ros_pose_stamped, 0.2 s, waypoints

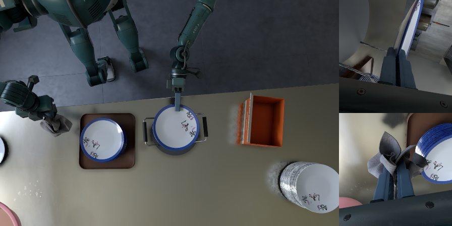R 465 -212 1030, 17 -2 -98, 8 100 -1, 7. L 570 258 963, 90 -31 -31, 29 -11 95, 3. Base. Camera 716 199 2000, -13 2 -99, 29 96 -2
right_pose: {position: {x: 0.4650, y: -0.2122, z: 1.0301}, orientation: {x: 0.038, y: 0.995, z: -0.008, w: 0.088}}
right_gripper: {position: 0.0070}
left_pose: {position: {x: 0.5698, y: 0.2583, z: 0.9625}, orientation: {x: 0.661, y: 0.468, z: 0.343, w: 0.476}}
left_gripper: {position: 0.0028}
base: {forward: 0.0000, left: 0.0000, turn_left: 0.000}

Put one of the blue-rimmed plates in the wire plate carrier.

right_pose: {position: {x: 0.4649, y: -0.2123, z: 1.0304}, orientation: {x: 0.038, y: 0.995, z: -0.008, w: 0.088}}
right_gripper: {position: 0.0060}
left_pose: {position: {x: 0.5709, y: 0.2565, z: 0.9514}, orientation: {x: 0.668, y: 0.474, z: 0.335, w: 0.466}}
left_gripper: {position: 0.0000}
base: {forward: 0.0000, left: 0.0002, turn_left: 0.000}
